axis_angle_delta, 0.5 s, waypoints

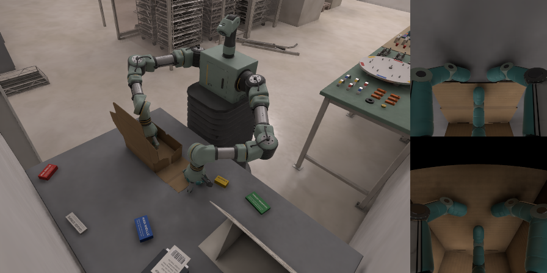R 527 -34 4, 1 20 -98, -88 46 9, 39, tips 0 -27 132, 23 15 131, -24 14 133. L 527 293 0, 1 -14 -99, 85 52 -6, 28, tips 0 22 132, 19 -11 132, -19 -11 133. Base. Camera 1033 838 976, -54 -51 -67, -72 69 5

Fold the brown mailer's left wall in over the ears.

right position: -0.2 0.0 -1.1; rotation: 0.55 0.84 0.02 0.7; gripper: 4.3; thumb: 0.0 -0.3 0.4; index: 0.4 -0.1 0.5; middle: 0.0 0.0 0.0
left position: 0.1 -1.8 -0.3; rotation: -0.60 0.79 -0.09 0.3; gripper: 3.1; thumb: 0.0 0.1 0.2; index: 0.1 0.0 0.3; middle: 0.0 -0.1 0.0
base: 0.0 0.0 0.0
